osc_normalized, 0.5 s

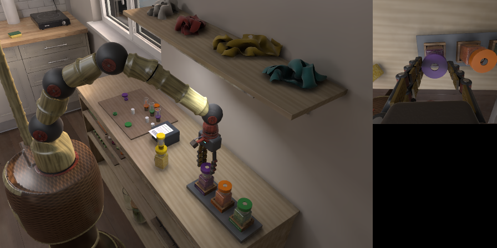R 547 -412 164, 0 1 -100, 0 -100 -1, 56. Base. Camera -130 -1107 1112, 50 63 -60, 79 -61 2

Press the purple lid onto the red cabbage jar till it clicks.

[-0.002, 0.000, -0.036, 0.000, 0.000, 0.000, 0.39, 0.000, 0.000, 0.000]
